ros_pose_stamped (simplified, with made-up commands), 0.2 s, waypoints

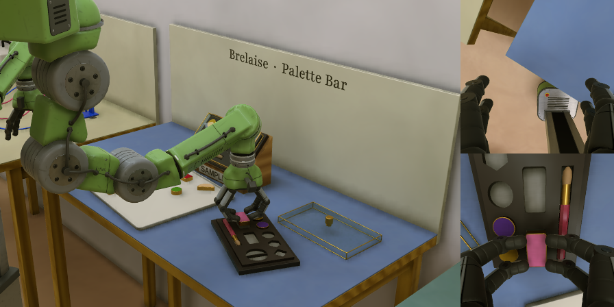R 411 -446 33, 0 0 -100, -54 84 0, 21, tips 18 -20 130, 18 18 130, -18 18 130, -18 -19 131. L 586 243 107, 0 0 -100, 0 -100 0, 126, tips 18 74 147, 18 -74 147, -18 -74 147, -18 74 147. Base. Camera -905 -784 772, 89 25 -38, 27 -96 1
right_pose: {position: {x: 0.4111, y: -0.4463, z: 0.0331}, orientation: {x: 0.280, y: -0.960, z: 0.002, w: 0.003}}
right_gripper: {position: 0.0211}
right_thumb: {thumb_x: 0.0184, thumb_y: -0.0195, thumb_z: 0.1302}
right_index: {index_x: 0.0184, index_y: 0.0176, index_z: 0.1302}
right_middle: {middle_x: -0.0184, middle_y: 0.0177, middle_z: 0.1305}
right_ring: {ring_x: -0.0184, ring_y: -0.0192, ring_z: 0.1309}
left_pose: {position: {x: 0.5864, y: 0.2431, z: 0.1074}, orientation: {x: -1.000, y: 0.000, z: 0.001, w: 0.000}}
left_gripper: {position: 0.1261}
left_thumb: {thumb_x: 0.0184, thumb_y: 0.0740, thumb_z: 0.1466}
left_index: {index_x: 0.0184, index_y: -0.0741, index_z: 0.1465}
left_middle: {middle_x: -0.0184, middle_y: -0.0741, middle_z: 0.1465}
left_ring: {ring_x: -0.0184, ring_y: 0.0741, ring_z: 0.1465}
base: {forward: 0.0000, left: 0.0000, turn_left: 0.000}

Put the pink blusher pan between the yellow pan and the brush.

right_pose: {position: {x: 0.4108, y: -0.4464, z: 0.0279}, orientation: {x: 0.277, y: -0.961, z: 0.001, w: 0.003}}
right_gripper: {position: 0.0065}
right_thumb: {thumb_x: 0.0188, thumb_y: -0.0126, thumb_z: 0.1255}
right_index: {index_x: 0.0184, index_y: 0.0062, index_z: 0.1247}
right_middle: {middle_x: -0.0184, middle_y: 0.0063, middle_z: 0.1245}
right_ring: {ring_x: -0.0184, ring_y: -0.0066, ring_z: 0.1247}
left_pose: {position: {x: 0.5866, y: 0.2431, z: 0.1073}, orientation: {x: -1.000, y: 0.000, z: 0.000, w: 0.000}}
base: {forward: -0.0001, left: 0.0002, turn_left: 0.000}
